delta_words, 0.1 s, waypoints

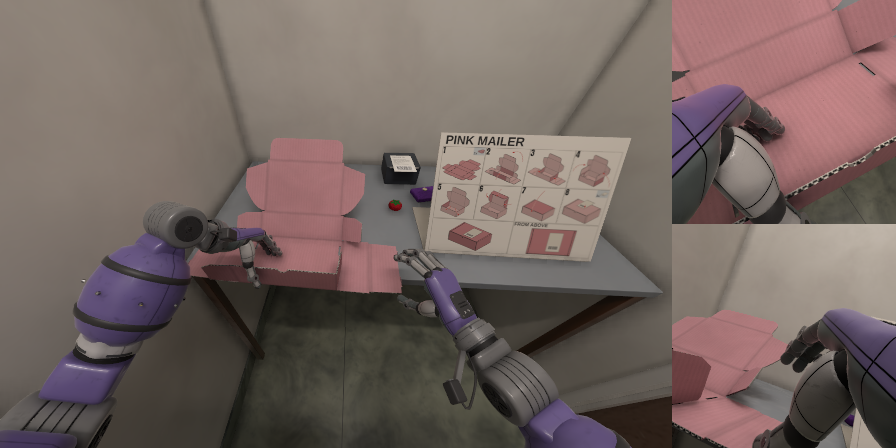R 138 406 259, -48 57 67, -7 -79 61, 74, tips 15 2 124, 21 91 125, 4 92 125, -12 92 122. L -165 443 317, 30 93 -22, -20 -16 -97, 92, tips 16 6 123, 21 -101 126, 4 -103 125, -13 -104 121. Base. Head 4 44. Camera 475, 0 69 72, 100 0 0

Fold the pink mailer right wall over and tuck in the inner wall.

R left 1 down 17 near 1 tipaway 7 cw 2 tipright 3 open 1t500500500m499500500r500500500 L left 1 down 21 near 3 tipnear 5 close 1t500500500i500498499m500499500r489498500 B500500500
